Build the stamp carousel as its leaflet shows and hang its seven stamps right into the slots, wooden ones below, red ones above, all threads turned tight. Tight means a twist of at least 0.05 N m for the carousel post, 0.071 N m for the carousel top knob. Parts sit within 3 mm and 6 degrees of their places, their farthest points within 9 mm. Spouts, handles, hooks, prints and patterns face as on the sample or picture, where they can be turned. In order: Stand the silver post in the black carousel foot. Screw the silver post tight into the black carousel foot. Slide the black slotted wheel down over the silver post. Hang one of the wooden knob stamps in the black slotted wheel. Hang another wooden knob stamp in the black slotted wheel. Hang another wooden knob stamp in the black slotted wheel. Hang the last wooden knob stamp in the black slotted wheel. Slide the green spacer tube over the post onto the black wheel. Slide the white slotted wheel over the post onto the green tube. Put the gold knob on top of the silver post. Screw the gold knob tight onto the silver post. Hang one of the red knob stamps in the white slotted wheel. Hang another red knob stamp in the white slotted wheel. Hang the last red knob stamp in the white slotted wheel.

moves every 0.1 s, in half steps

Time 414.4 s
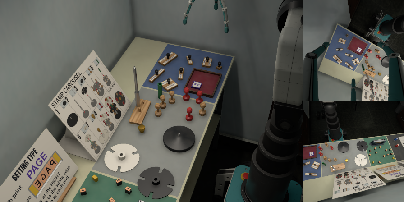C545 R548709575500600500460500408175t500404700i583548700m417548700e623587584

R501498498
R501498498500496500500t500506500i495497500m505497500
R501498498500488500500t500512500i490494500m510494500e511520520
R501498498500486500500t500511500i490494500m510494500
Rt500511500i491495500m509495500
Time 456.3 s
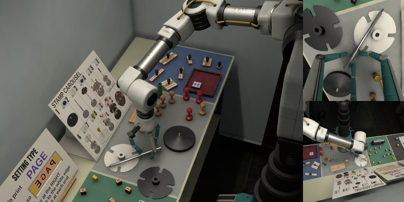C545 R485782471500600500460500592045t500471699i525514700m475515699e534677538

R500496498t500508500i492495500m507496500
Rt500512500i489494500m510494500
Rt500511500i491495500m510494500
Rt500501500m504498500
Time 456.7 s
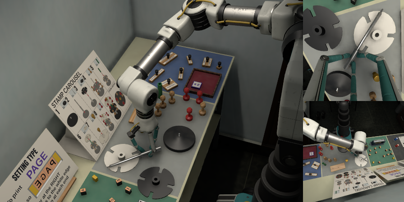C545 R485782471500600500460500592024t500481700i515510700m484510700e534677538

Rt500504499i496496498m503498499
Rt500511496i489492495m509493496
Rt500517494i482488492m517489493
Rt500518494i482487492m517488493
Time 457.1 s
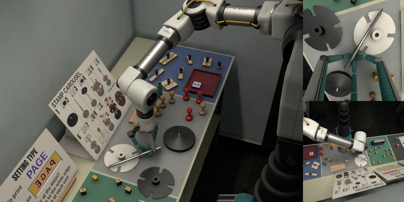C545 R485782471500600500460500592013t500482699i505508697m493508697e534677538

hold
R501496498
R501494498
R501488498
R502482500
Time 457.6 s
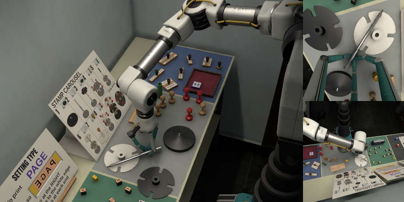C545 R485782471500600500460500592012t500482699i504508697m494508697e534677538

R501470498
R500460498
R500450498
R501448498
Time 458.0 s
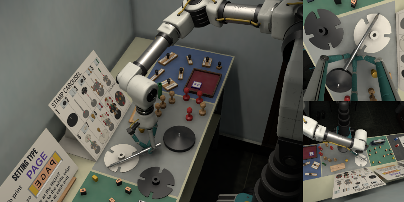C545 R485777471500600500460500592011t500482699i504508697m494508697e534674539

R501456498
R500466498
hold
R501488498
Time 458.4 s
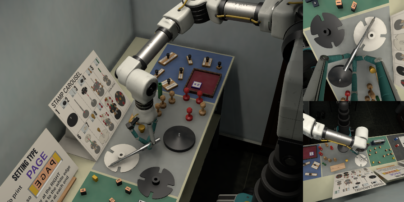C545 R485771471500600500460500592011t500482699i503508697m494508697e534671540

hold
hold
hold
R500500498
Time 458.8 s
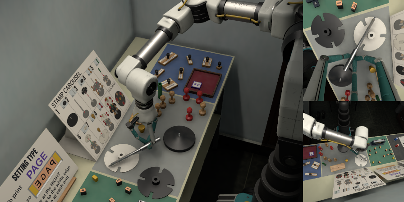C545 R485771471500600500460500592011t500482699i503508697m494508697e534671540

R499504496
R496512491
R491518488
R488526484500498500500
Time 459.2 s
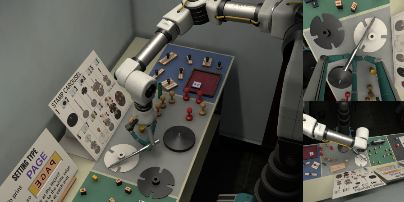C545 R484773470500600500460500592011t500482699i503508697m494508697e533672539

R484530483
R483532481
R483528479500498502500
R485524481
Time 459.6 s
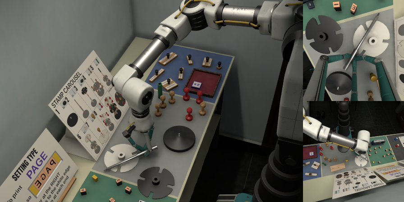C545 R481778467500600500459500591011t500482699i503508697m494508697e531676535

R485520481
R486514485
R489512488
hold
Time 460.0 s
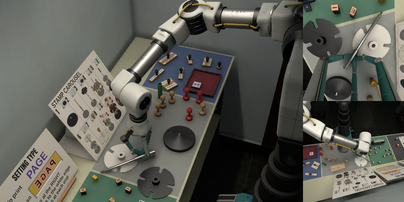C545 R479781465500600500459500591011t500482699i503508697m494508697e530678532

R497504495
hold
R500502498
hold
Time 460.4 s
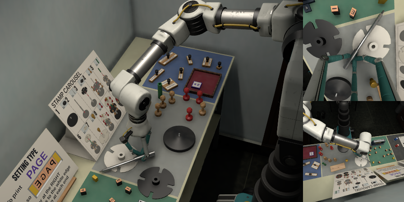C545 R479781465500600500459500591011t500482699i503508696m494508697e530678531

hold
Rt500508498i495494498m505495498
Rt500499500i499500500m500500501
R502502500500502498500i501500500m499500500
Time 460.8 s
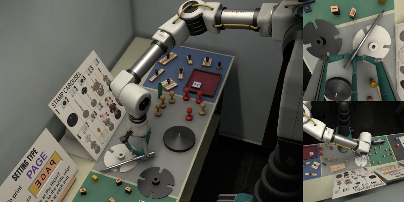C545 R479781465500600500459500591014t500481699i503509697m493508698e530678531

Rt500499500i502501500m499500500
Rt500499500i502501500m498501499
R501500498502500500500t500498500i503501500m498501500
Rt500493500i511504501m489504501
